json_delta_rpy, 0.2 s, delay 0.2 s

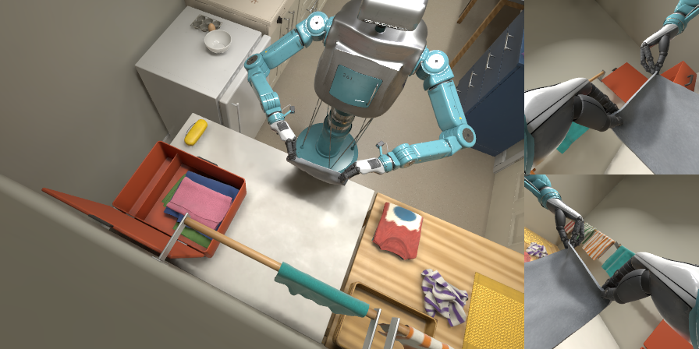R 617 -104 303, 47 47 -75, 52 53 66, 0, tips 16 40 125, 22 49 125, 4 48 125. L 617 101 304, 47 -47 -74, -53 52 -67, 0, tips 17 -37 125, 22 -50 126, 5 -50 125. Base. Camera 1135 9 1278, -38 -17 -91, -44 90 2

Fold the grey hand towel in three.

{"right": {"position": {"x": 17.7, "y": -0.2, "z": -12.0}}, "left": {"position": {"x": 17.9, "y": 0.0, "z": -11.5}}}
